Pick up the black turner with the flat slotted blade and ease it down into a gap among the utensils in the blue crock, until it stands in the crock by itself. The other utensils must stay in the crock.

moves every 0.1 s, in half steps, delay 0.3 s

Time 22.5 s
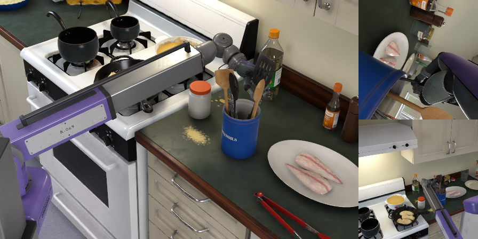C536 R569757624499538408600509503000t517549619i523556621m506546620r492529564l483531557e521736655

Ri499500500m500502500r500500499l500500501
Rt500497500i500502500m500504500l501500500
Rt499490501i501510501m500510501r500500503l501500504
Rt499483503i501510501m500515503r500501506l500500508
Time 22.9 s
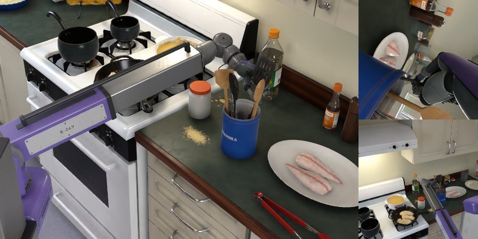C536 R569757624499538408600509503000t516549619i522558622m505547619r492529565l482531556e521736655

Rt498479504i501511501m500519504l500500506
Rt499483502i500510500m501516502l500501508
Rt500489501r500501503l500501505
Ri500503499m501505500r499501503
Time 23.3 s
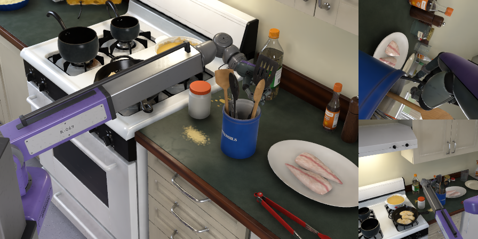C536 R569757624499538408600509503016t515534621i523569623m505562622r492530570l482531562e521736655

Rt500497500i500499500r499501503
R498498500t500498500m501501500r499501503l500501502
R500498502t500495500i500502500m501504500l500501502
R501498506t500494500i500504500m500506500r500500502
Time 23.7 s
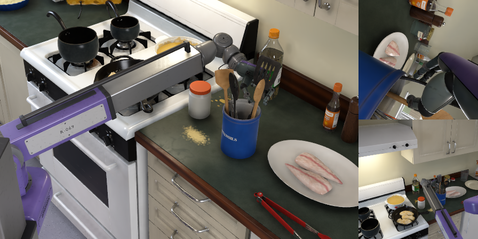C536 R569757624499538408600509503035t515524622i523575623m506572623r491531574l482532567e521736655

R502498514500498500500
R502498525500494500500r500500501l501500501
R502498537500490498500
R501496545500488498500l500500501
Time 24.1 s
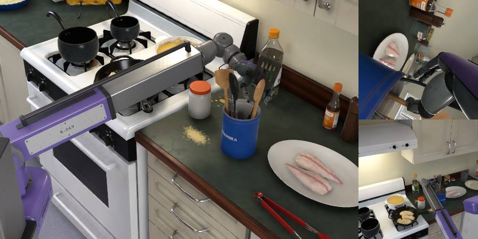C536 R570757625500538408600509503044t515518622i523577623m506577623r491531577l482533568e521736657

R500490553500482500500l500500501
R497484558500476500500
R494482560502470500500
R495480558502468500500l500500501
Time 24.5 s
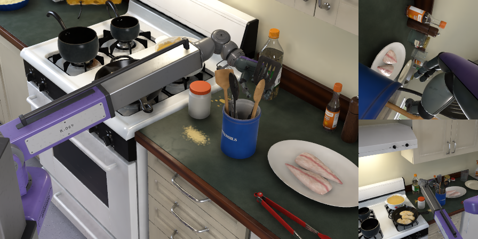C536 R571757635509538408599508513046t515517622i523578623m506578623r491531578l482533569e519736663

R494480550500470500500
R495482542500474500500
R498484528500482498500
R497488518500488498500
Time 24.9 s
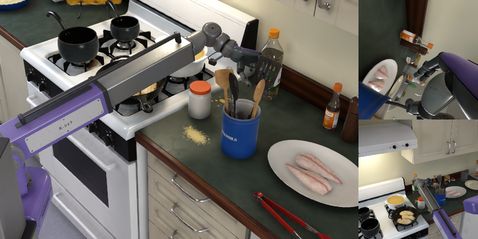C536 R571753648528539412594509534046t515517622i523578623m506578623r491532578l482532570e511733667

R497494508
R498498502
hold
hold
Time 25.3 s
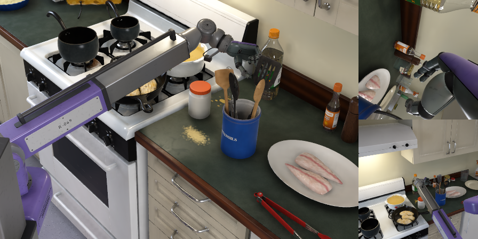C536 R571751652537538415590508543046t515517622i523578623m506578623r491532578l481532570e508731667

hold
hold
hold
hold
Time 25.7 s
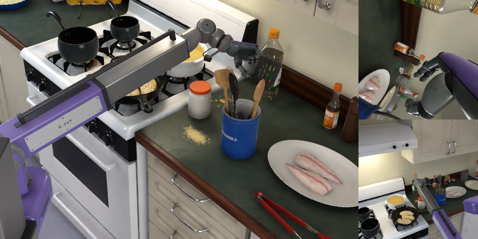C536 R571751653537538415590508543046t515517622i523578623m506578623r491532578l481532570e508731667

hold
hold
hold
hold
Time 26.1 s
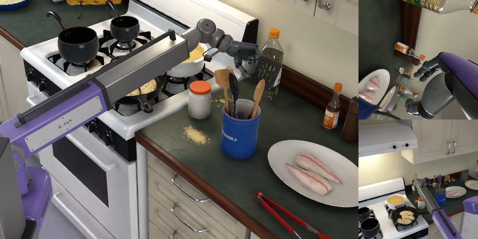C536 R571751653537538415590508543046t515517622i523578623m506578623r491532578l481532570e508731667

done
